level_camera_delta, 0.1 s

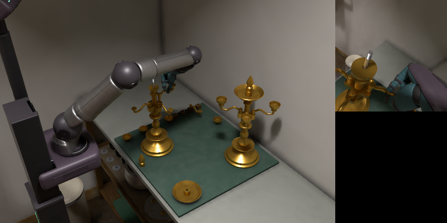R -34 946 1471, -15 98 -11, -65 -1 76, 0, tips 15 36 125, 16 55 126, 6 44 64, -10 42 57, -22 41 52. Base. Camera 1258, -2 59 81, 100 3 0

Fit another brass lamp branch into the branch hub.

R500503501t501510497i502491497m500500500r500499501l500500500 B500500500
